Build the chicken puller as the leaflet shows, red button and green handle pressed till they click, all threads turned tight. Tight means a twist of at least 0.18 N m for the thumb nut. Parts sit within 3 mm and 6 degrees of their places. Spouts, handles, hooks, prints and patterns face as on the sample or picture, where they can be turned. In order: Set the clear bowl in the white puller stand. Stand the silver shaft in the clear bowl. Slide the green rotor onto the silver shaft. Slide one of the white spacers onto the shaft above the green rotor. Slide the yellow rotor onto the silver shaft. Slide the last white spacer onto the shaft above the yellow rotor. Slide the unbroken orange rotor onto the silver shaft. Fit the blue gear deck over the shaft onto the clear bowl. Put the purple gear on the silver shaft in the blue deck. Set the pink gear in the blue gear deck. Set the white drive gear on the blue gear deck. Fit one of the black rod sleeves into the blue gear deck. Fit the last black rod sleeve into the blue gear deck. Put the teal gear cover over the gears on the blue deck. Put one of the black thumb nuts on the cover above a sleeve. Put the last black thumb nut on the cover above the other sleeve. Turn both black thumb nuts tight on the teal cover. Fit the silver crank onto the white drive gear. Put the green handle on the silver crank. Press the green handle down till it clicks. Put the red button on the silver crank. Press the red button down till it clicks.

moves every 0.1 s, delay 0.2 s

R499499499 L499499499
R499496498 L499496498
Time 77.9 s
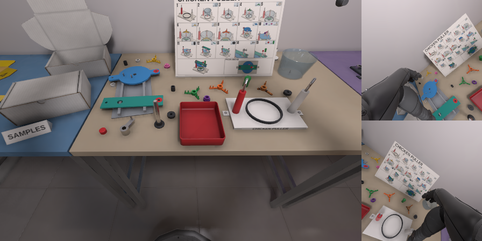C547 R570513346500600500508500600096t515488623i521606624m504606625r487607622l472604602e608510272 L473498356500600500492500400096t515512623i521394624m504394625r487393622l472396602e424496288

R499489497e498494500 L499490496e503500506
R499481496501500500500e498487499 L500481495501500500500e505497508
R499475496e496480498 L499475496e508491507
R499473497e493478499 L499473497e513487504
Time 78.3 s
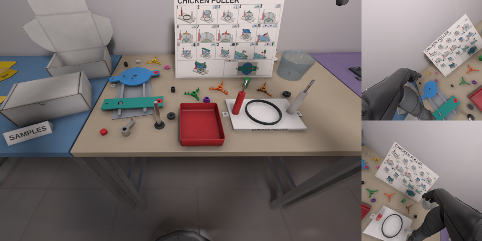C547 R570512347500600500508500600096t515488623i521606624m504606625r487607622l472604602e608512273 L473498356500600500492500400096t515512623i521394624m504394625r487393622l472396602e425498290

R499473499e492478499 L499474499e513485502
R500477500e494479499 L500477500e511485501
R500479500e496479498 L500479501e508484501
R499478500e496478498 L499479500e507483500
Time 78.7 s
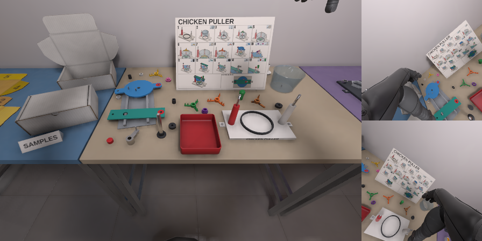C544 R571512351500600500508500600096t515488623i521606624m504606625r487607622l472604602e606513278 L473497361500600501492501400096t515512623i521394624m504394625r487393622l472396602e430503297

R499478500e496478498 L499479499e506483500
R499478499e496478498 L499478499e507483500
R499479499e497479498 L499479500e508483500
R500480500e497480499 L500480500e508484500
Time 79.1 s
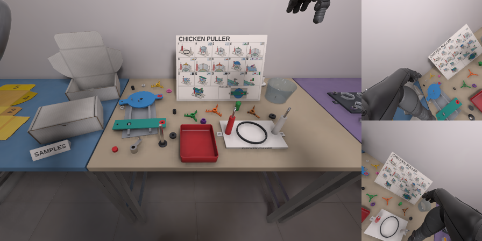C542 R571513356500600500508500600096t515488623i521606624m504606625r487607622l472604602e605514281 L474499366500600501492501400096t515512623i521394624m504394625r487393622l472396602e433507301

R500482500e497481500 L500482500e507485501
R499482500e497482500 L499483500e507487502
R499485500500500500500e499484500 L499486500e506490504
R499492500e501490501 L500492500499500500500e505497506
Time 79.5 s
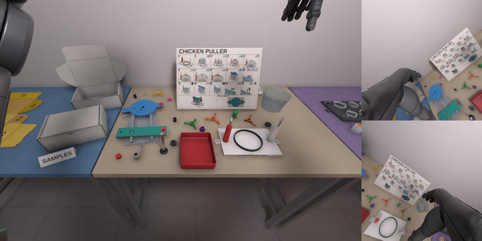C541 R572515360500600500508500600096t515488623i521606624m504606625r487607622l472604602e603514283 L474500370500600501492501400096t515512623i521394624m504394625r487393622l472396602e437509305

Le504501504
L499500499500500500500
hold
hold
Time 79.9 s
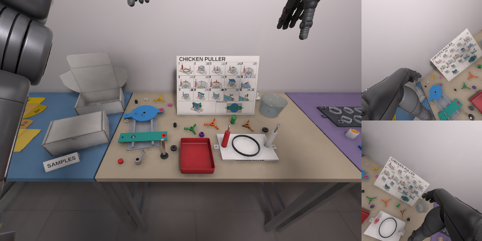C540 R572518362500600500508500600096t515488623i521606624m504606625r487607622l472604602e604516285 L475503372500600500492500400096t515512623i521394624m504394625r487393622l472396602e439513308

hold
hold
Ri501500500r500489501l500498501
Ri502500500m501500500r500458494l502476507
